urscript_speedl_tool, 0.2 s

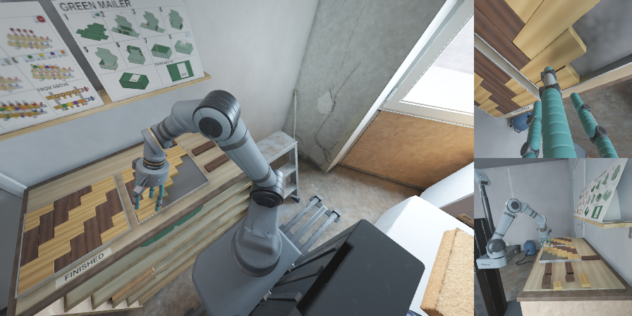R -349 585 281, -36 89 -27, 70 45 56, 64. Base. Camera 659, 0 75 66, 100 0 0

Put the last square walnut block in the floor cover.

speedl(in_tool([0.064, 0.134, -0.095, -0.11, -0.04, -0.06]), a=5)
rq_move(127)
set_base([0.000, 0.000, 0.00])
